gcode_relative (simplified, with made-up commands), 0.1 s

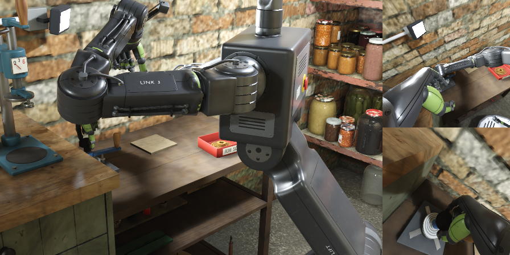R 629 -78 111, 0 0 -100, 87 -50 0, 33, tips 14 14 125, 15 81 126, 6 44 66, -9 40 58, -22 40 53. L 367 36 403, -16 -28 -95, -86 52 -1, 25, tips 15 -19 124, 15 -75 125, 6 -44 74, -10 -40 66, -21 -39 60. Base. Camera -222 1167 750, 33 -87 -37, -93 -36 1

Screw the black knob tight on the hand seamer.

T1 G91 G1 X-0.1 Y-0.5 Z-0.3 A0.0 B0.0 C11.6 S38.4
T1 M100 (thumb) 0.2 1.0 0.0
T1 M100 (middle) 0.0 0.1 2.4
T1 M100 (ring) 0.0 -0.1 1.2
T2 G91 G1 X-0.1 Y-0.5 Z0.1 A0.0 B0.0 C0.0 S25.6
